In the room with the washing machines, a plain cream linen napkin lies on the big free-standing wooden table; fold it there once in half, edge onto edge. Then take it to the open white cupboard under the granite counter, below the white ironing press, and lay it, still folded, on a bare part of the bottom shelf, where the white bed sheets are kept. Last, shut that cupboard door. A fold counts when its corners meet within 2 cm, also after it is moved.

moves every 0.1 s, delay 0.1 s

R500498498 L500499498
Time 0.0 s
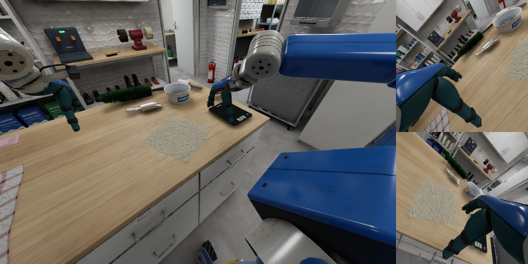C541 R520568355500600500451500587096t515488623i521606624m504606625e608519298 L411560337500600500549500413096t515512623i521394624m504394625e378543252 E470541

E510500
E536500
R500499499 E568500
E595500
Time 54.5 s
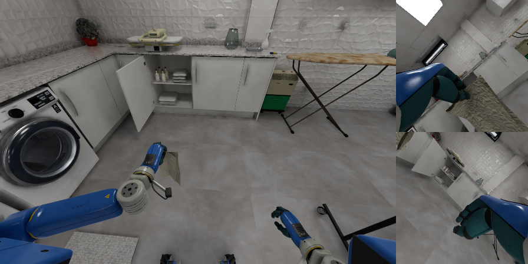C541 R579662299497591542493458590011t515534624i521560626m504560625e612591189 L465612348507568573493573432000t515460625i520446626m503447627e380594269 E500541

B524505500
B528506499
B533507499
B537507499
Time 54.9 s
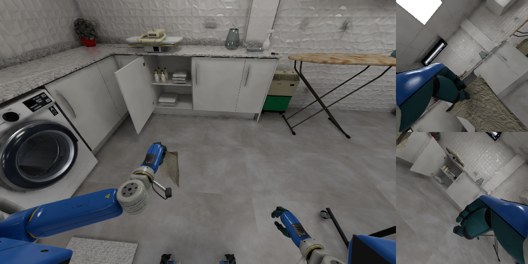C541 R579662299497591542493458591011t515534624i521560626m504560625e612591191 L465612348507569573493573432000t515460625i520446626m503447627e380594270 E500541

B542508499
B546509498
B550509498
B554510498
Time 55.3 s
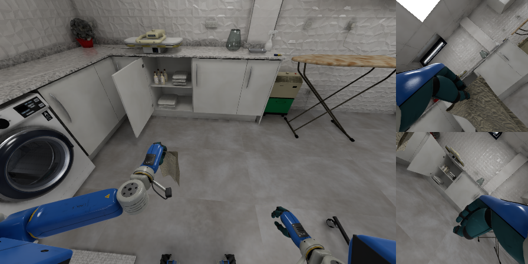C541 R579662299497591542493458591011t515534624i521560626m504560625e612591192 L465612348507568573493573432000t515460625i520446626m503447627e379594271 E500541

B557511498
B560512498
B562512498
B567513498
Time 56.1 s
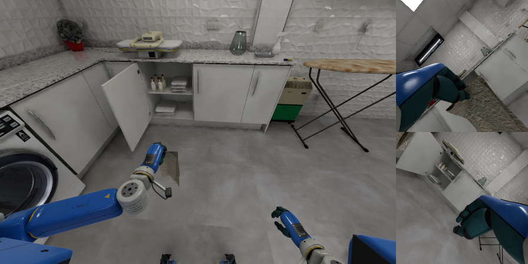C541 R579662299497591542493458591011t515534624i521560626m504560625e612591192 L465612348507569572493573432000t515460625i520446626m503447627e379593272 E500541

B576515498
B577515497
B578515497
B576515497
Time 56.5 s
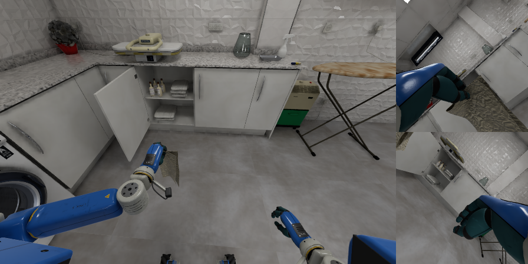C541 R580662299497591542493458591011t515534624i521560626m504560625e612591192 L465613348507569572493573432000t515460625i520446626m503447627e379593272 E500541

B577515498
B577515498
B577515497
B575514497
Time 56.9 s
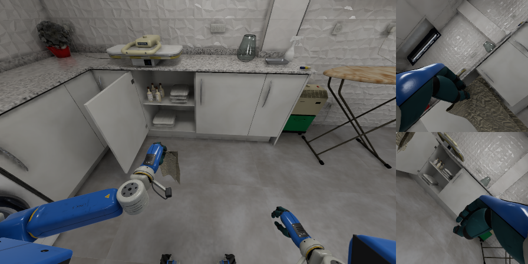C541 R580662299497591542493458591011t515534624i521560626m504560625e613591189 L465612348507569573493573432000t515460625i520446626m503447627e380594268 E500541

B574514497
B572514498
B570514498
B569513498
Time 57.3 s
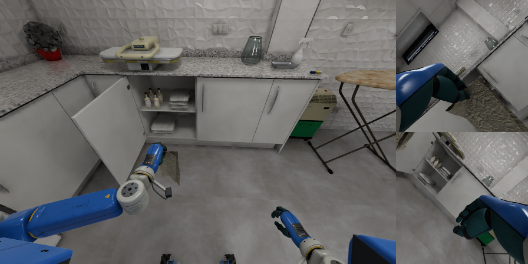C541 R580662299497591542493458591011t515534624i521560626m504560625e613591188 L465613348507569572493573432000t515460625i520446626m503447627e380593268 E500541

B565512497
B562512498
B559512498
B556511498
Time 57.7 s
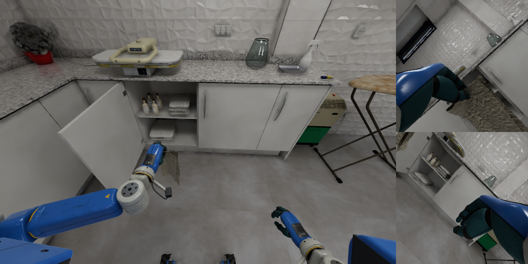C541 R580662299497591542493458591011t515534624i521560626m504560625e612591191 L465613348507569572493573432000t515460625i520446626m503447627e379593271 E500541

B553510498
B548509498
B544509498
B540508499
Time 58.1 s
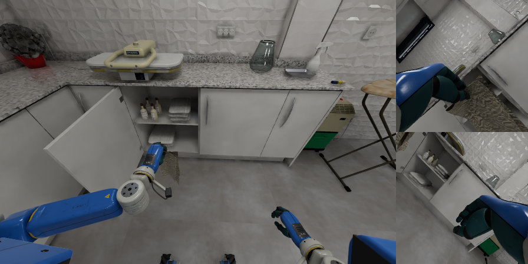C541 R580662299497591542493458591011t515534624i521560626m504560625e612591190 L465613347507569572493573432000t515460625i520446626m503447627e380593270 E500541

B536507499
B532506499
B527505499
B522504499
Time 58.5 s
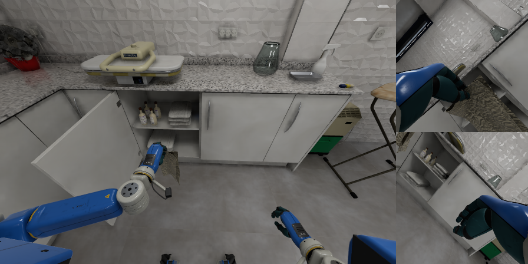C541 R580662299497591542493458591011t515534624i521560626m504560625e613591188 L465613347507569572493573432000t515460625i520446626m503447627e380593268 E500541

B517504499
B513503500
B508502500
hold
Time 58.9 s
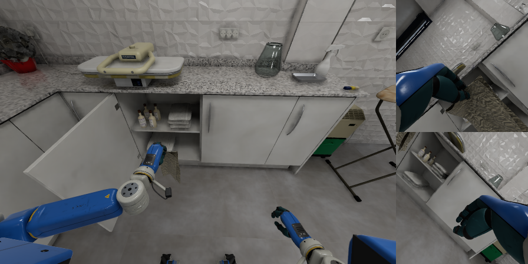C541 R580662299497591542493458591011t515534624i521560626m504560625e613591189 L465613348507569572493573432000t515460625i520446626m503447627e380593268 E500541

hold
hold
hold
hold
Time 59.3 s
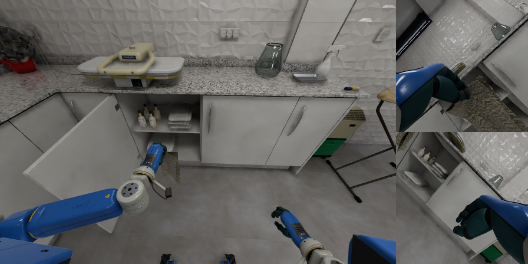C541 R580662299497591542493458591011t515534624i521560626m504560625e613591189 L465612348507569573493573432000t515460625i520446626m503447627e380594268 E500541

hold
hold
hold
L500499499
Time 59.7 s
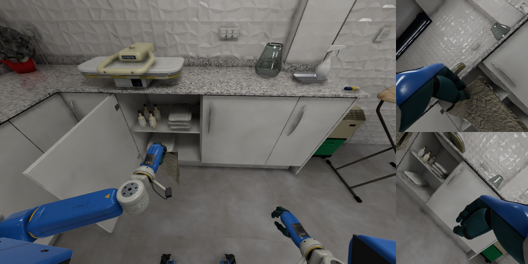C541 R580662299497591542493458591011t515534624i521560626m504560625e613591189 L465612348507569572493573432000t515460625i520446626m503447627e380593268 E500541

R500502499 L500502499
R500506499e500508500 L500506499e500508500
R500512499e501514500 L499512499e500514500
R499517500e502519501 L499518499e499520501
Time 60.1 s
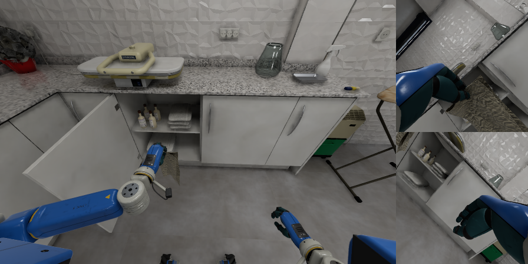C541 R580662299497591542493458591011t515534624i521560626m504560625e612592189 L465613348507568573493573432000t515460625i520446626m503447627e380594268 E500541

R500522500e500523500 L499522500e500522500
R500527500e497527500 L500527499e501526499
R500528499e496528499 L500527499e501526498
R499525499e498526500 L500525499e501525499
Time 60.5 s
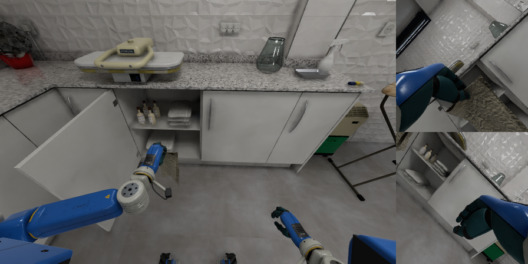C541 R580663299497591542493458591011t515534624i521560626m504560625e612593189 L465614348507569573493573432000t515460625i520446626m503447627e380595268 E500541

R499522499e500524500 L500522499e500524500
R500523500e500524500 L500523499e500524500
R500522499e500523500 L500522499e500524500
R500523499e500524500 L500523499e500524500
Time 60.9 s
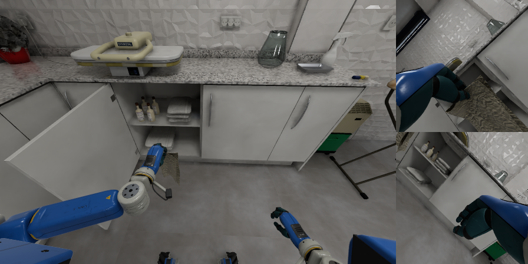C541 R580664299497591542493458591011t515534624i521560626m504560625e611594189 L465614348507569572493573432000t515460625i520446626m503447627e380596268 E500541

R500522499e500523500 L500522499e500524500
R500522500e500523500 L500522500e500523500
R500520500e501522501 L500520500e500522500
R500521500e500523500 L500521499e500522500
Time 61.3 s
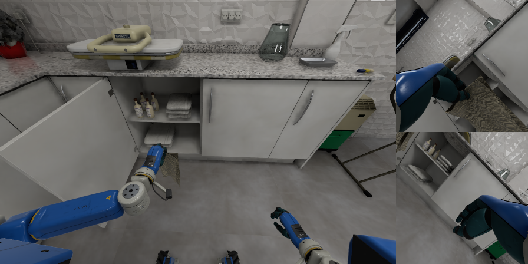C541 R580664299497591542493458591011t515534624i521560626m504560625e611594189 L465614348507569572493573432000t515460625i520446626m503447627e380596268 E500541

R500521499e501522500 L500521499e500522500
R500521499e500522500 L499521499e500522500
R500522499e500522500 L499521500e500523500
R500522500e500524500 L500522499e500523500
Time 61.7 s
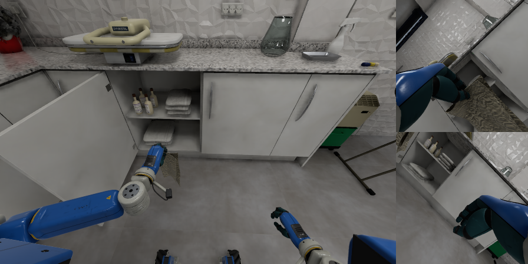C541 R580664299497591542493458591011t515534624i521560626m504560625e611594188 L465614348507569572493573432000t515460625i520446626m503447627e380596267 E500541

R499521500e501523500 L500521499e500523501
R499522500e501523500 L500522499e500524500
R500521499e501523500 L499521500e500523500
R500523499e500524500 L500523500e500524500
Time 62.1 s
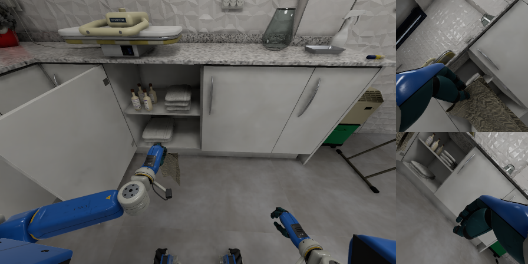C541 R579663299497591542493458591011t515534624i521560626m504560625e612594189 L465614348507569572493573432000t515460625i520446626m503447627e380596268 E500541

R500522499e500523500 L500522499e500523501
R500519500e502521501 L500520499e500522501
R500513500e504516501 L500513499e499518502
R500507500e503510501 L500507500e499512502
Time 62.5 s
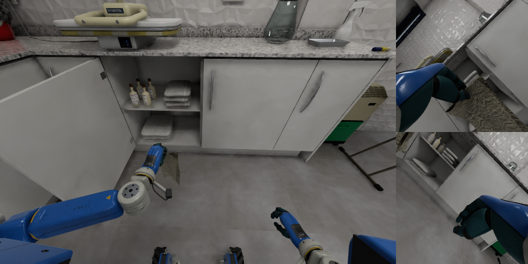C541 R580663299497591542493458591011t515534624i521560626m504560625e612592189 L465613348507569572493573432000t515460625i520446626m503447627e380595268 E500541

R500503499e501504500
hold
hold
hold
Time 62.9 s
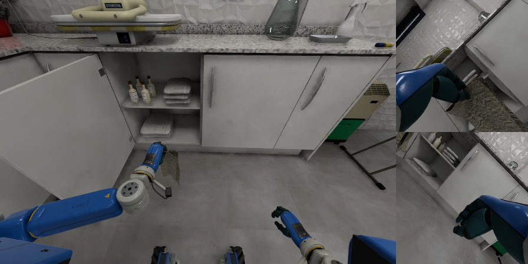C541 R580662299497591542493458591011t515534624i521560626m504560625e613591189 L465612348507569572493573432000t515460625i520446626m503447627e380593268 E500541

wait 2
R500501500 L499501499
R500505500e500507500 L500505499e500506500
R500511500e500512500 L500511499e500512500
R500516500e501518500 L500517499e500519500
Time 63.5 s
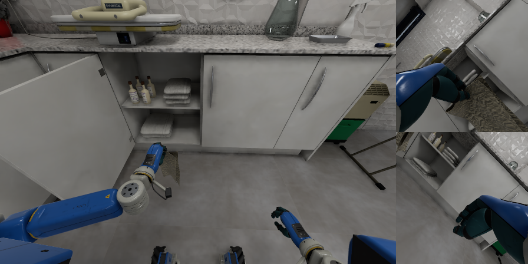C541 R580662299497591542493458591011t515534624i521560626m504560625e612591189 L465613348507569572493573432000t515460625i520446626m503447627e380594268 E500541

R500520500e500522500 L500520500e500522500
R499525499e498526500 L500525500e500525499
R500527499e497527499 L500527500e501525499
R500526500e497526500 L499526499e500524498
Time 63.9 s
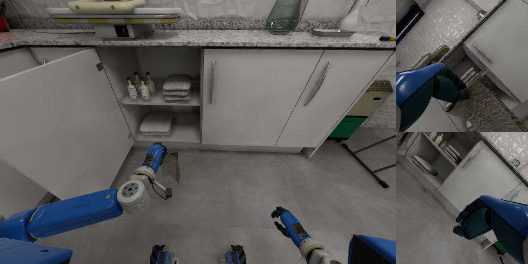C541 R579663299497591542493458591011t515534624i521560626m504560625e612593189 L465613348507569572493573432000t515460625i520446626m503447627e380595268 E500541

R500523500e499524500 L500523499e500523499
R499521500e500522500 L500521499e500523500
R500521499e500522500 L500521499e500523500
R500522499e500523500 L500522499e500523500
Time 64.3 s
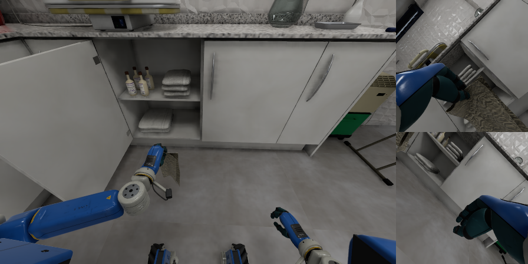C541 R579664299497591542493458591011t515534624i521560626m504560625e611594189 L465614348507569572493573432000t515460625i520446626m503447627e380596268 E500541

R500522499e501523500 L500521499e500523500
R500522500e500523500 L500522500e500523500
R500520500e500522500 L500520500e500522500
R500520500e500522500 L499521500e500522500
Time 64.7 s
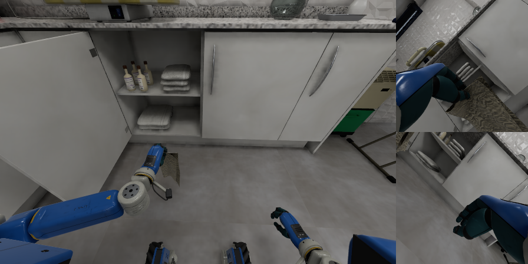C541 R580664299497591542493458591011t515534624i521560626m504560625e611594189 L465614348507569572493573432000t515460625i520446626m503447627e380596268 E500541

R500521500e501522500 L500521499e500522500
R500521500e501522500 L500521499e500522500
R500521500e500522500 L500521499e500522500
R500520499e501522500 L500520500e500522500
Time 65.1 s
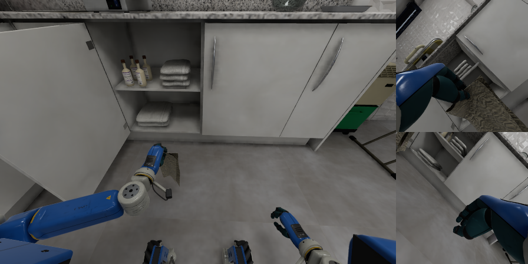C541 R580664299497591542493458591011t515534624i521560626m504560625e612594189 L465614348507569572493573432000t515460625i520446626m503447627e380595268 E500541

R500522499e500523500 L500521500e500523500
R500521500e501522500 L500521500e500523500
R499521500e500523500 L500521499e500522500
R500521500e500523500 L500521499e500522500
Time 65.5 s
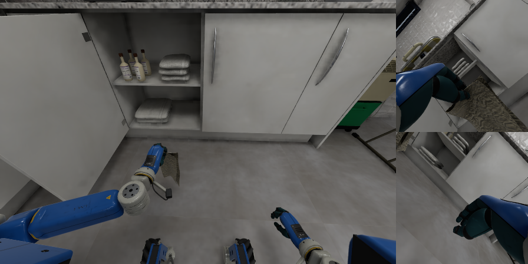C541 R580663299497591542493458591011t515534624i521560626m504560625e612592189 L465614348507569572493573432000t515460625i520446626m503447627e380594268 E500541

R500522500e500523500 L500521500e500522500
R500521500e500522500 L500521500e500522500
R499518500e502520500 L499518500e499521501
R500513499e504516501 L499513499e499518502
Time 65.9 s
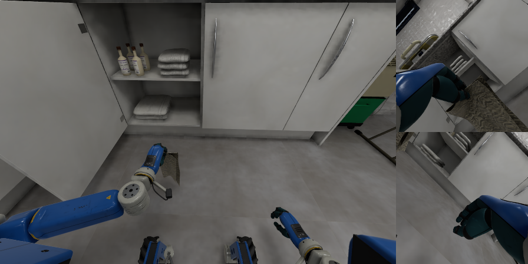C541 R579664299497591542493458591011t515534624i521560626m504560625e612594189 L465614348507569572493573432000t515460625i520446626m503447627e380595268 E500541

R500507500e504509501 L500507499e499511502
R500502500 Le500505501
hold
hold
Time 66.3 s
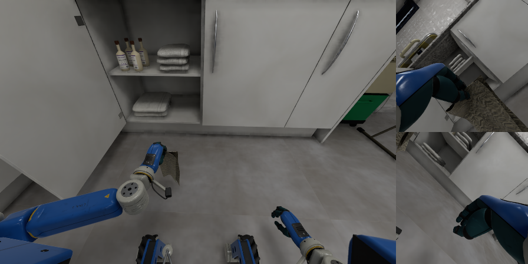C541 R579661299497591542493458591011t515534624i521560626m504560625e613591189 L465612348507569572493573432000t515460625i520446626m503447627e380593268 E500541

hold
hold
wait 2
B504500500
B511500499
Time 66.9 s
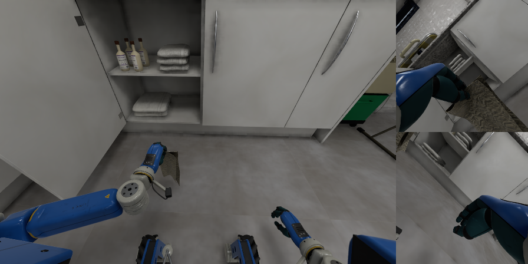C541 R579662299497591542493458590011t515534624i521560626m504560625e613591189 L465612348507568573493573432000t515460625i520446626m503447627e380594269 E500541

B520500499
B529500498
B538500498
B546499498
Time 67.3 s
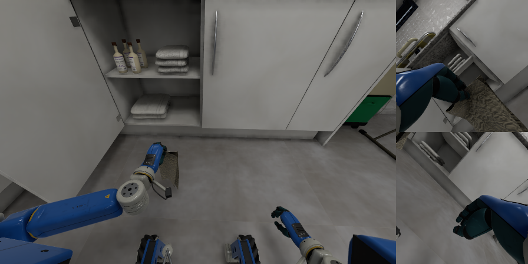C541 R579662299497591542493458590011t515534624i521560626m504560625e613591187 L465612348507568573493573432000t515460625i520446626m503447627e380594266 E500541

B552499497
B558499497
B564500497
B568500496
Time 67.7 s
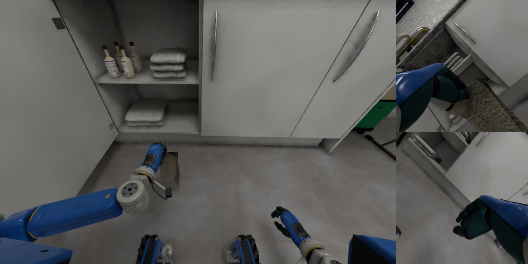C541 R579662299497591542493458590011t515534624i521560626m504560625e613591186 L465612348507568573493573432000t515460625i520446626m503447627e380594265 E500541

B570500496
B572499496
B573499496
L500499500 B574499496
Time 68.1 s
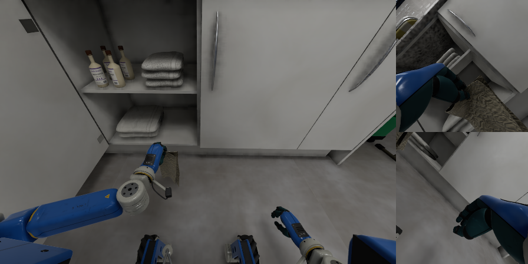C541 R579662299497591542493458591011t515534624i521560626m504560625e613591189 L465612348507569572493573432000t515460625i520446626m503447627e380594268 E500541

B572500496
B570500496
B566499497
B562499497
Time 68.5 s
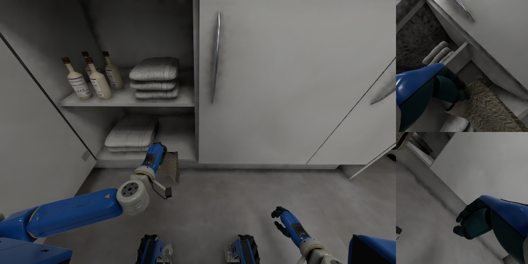C541 R580662299497591542493458591011t515534624i521560626m504560625e613591186 L465612348507569572493573432000t515460625i520446626m503447627e380594265 E500541

B556499497
B550500497
B542500498
B535500498
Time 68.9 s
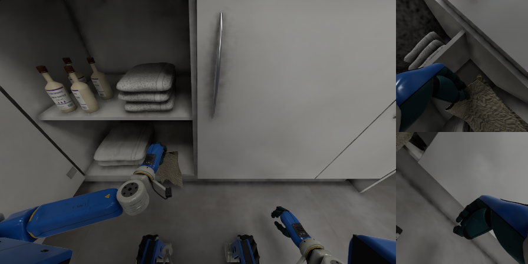C541 R579662299497591542493458591011t515534624i521560626m504560625e613591189 L465613348507569572493573432000t515460625i520446626m503447627e380593268 E500541

B526500498
B518500499
B509500500
hold
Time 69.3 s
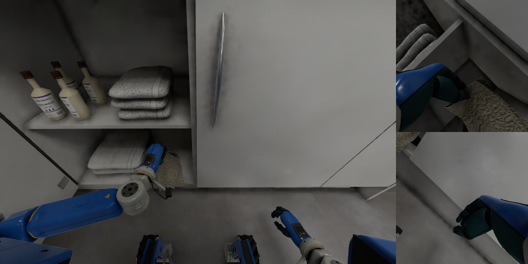C541 R579662299497591542493458591011t515534624i521560626m504560625e613591189 L465613347507569572493573432000t515460625i520446626m503447627e380593268 E500541

hold
hold
hold
hold
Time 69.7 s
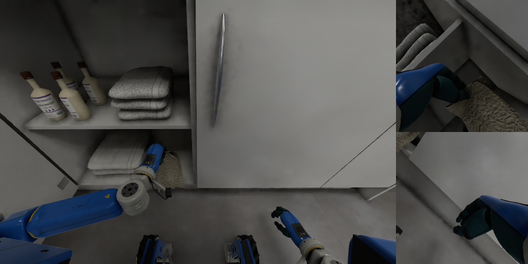C541 R579662299497591542493458591011t515534624i521560626m504560625e613591189 L465612348507569572493573432000t515460625i520446626m503447627e380594268 E500541

L500501503499500500500
L499504507498500500500
L499510513496500500500
L499514519495499500500
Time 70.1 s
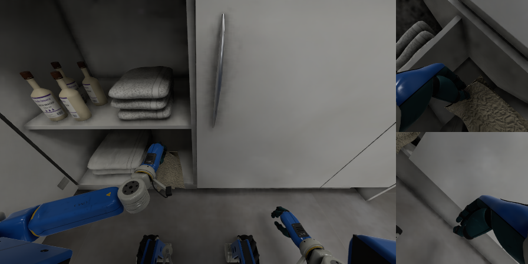C541 R579662299497591542493458591011t515534624i521560626m504560625e613591189 L465615350507570571493571430000t515460625i520446626m503447627e381594269 E500541

L499519525493499500500
L498522528492499501500
L498524530492499501500e509499517
L498524531492499501500t502475490i499517493m502510495e510499518
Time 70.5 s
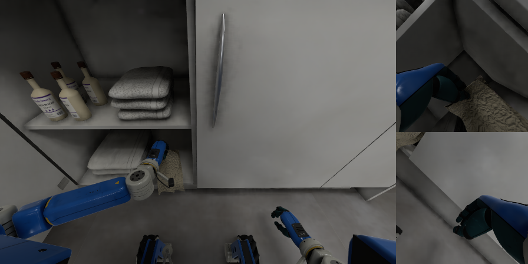C541 R579662299497591542493458591011t515534624i521560626m504560625e613591189 L464624360505577563493564423000t515460625i520446626m503447627e384595275 E500541

L498523531492499500500t503472488i499520492m502512494e511499518
L498523530491499500500t503469485i499522490m502513493e512500518
L499523530491499500500t504466483i500525488m502514492e513499519
L499521529491500501500t504462480i498527486m502515491
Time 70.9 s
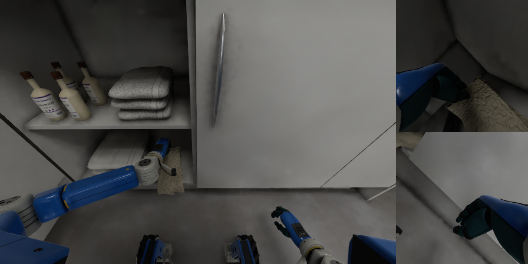C541 R579662299497591542493458591011t515534624i521560626m504560625e613591189 L464633372504584554494554416000t516460625i522446627m503448627e389594282 E500541

L499520529491500501500t504461478
L499518528491500501500i497528485
L501519529490500500500
L501518529490500500500
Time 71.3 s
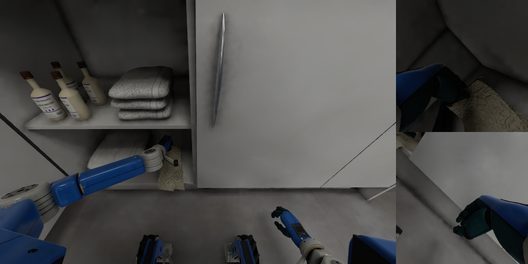C541 R579662299497591542493458591011t515534624i521560626m504560625e613591189 L464642383503590543493543410000t516459625i522446627m502449626e395593289 E500541

L500518529490500500500
L500517528491500500500e521491523
L500516528491500501500
L500514529491500501500t504462479
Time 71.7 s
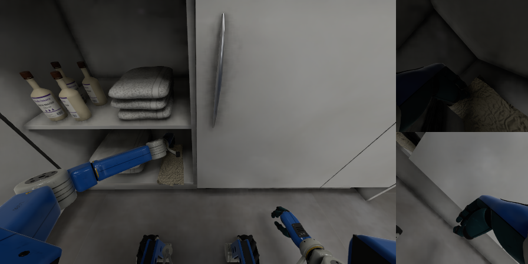C541 R579662299497591542493458591011t515534624i521560626m504560625e613591189 L464650394502595531493531405000t517459625i522445627m502449626e404590298 E500541

L500512528492500501500
L500511528492500500500
L500509525493500500500
L500507521494500500500
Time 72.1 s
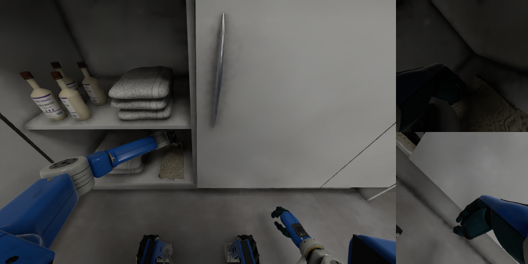C541 R579662299497591542493458591011t515534624i521560626m504560625e613591189 L464655404502598520493520402000t517459625i522445627m502449626e415587306 E500541

L500505515496500500500
L500502510497499500500t503464482i496526487m503513493
L500500505t502471487i497522490m503511494
Lt501478491i497517493m503508496
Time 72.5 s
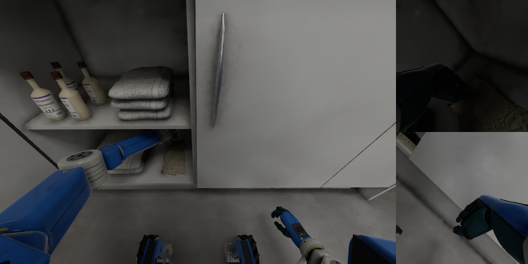C541 R579662299497591542493458591011t515534624i521560626m504560625e612591189 L464657409501599515493515401000t517458625i522445627m502448626e421586309 E500541

L500499500t500480493i498516494
Lt500480492
hold
hold
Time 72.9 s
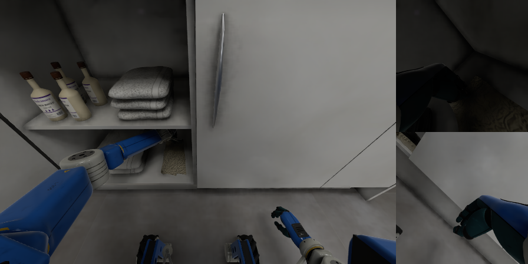C541 R579662299497591542493458591011t515534624i521560626m504560625e612591189 L464657409501599515493516401000t518459625i523445627m504448627e421586309 E500541

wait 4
Lt499482493i497514494m500508496
L500499500t498492496i497507496m500502497
Lt498502498i498499498m500496498
Lt498505499i499498498m500495498
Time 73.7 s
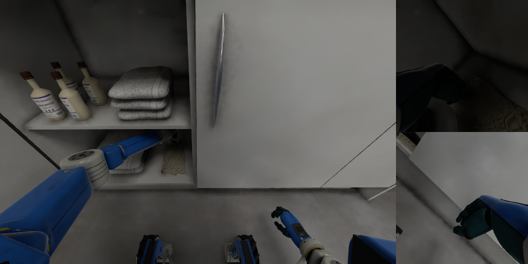C541 R579662299497591542493458591011t515534624i521560626m504560625e612591189 L464657409501599515494515401000t517460624i521444626m504446626e422586309 E500541

Lt498505500m500496499
Li500498500
L500498501t499504500i500496500m500496500
Lm500497500
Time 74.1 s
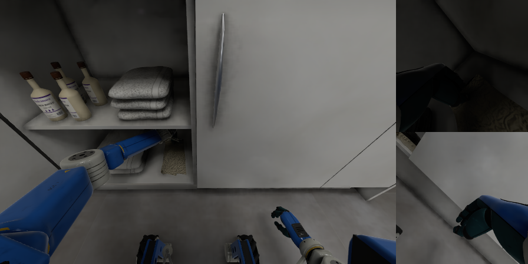C541 R579662299497591542493458591011t515534624i521560626m504560625e612591189 L464657409501599515494515401008t515465624i521441625m504441625e422586309 E500541

Lt500502500i500498500
Lt500502500i500498500m500498500
Lt500503500i500497500m500497500
L499498501i500498500m500498500
L499498504t500504500i500497500m500497500
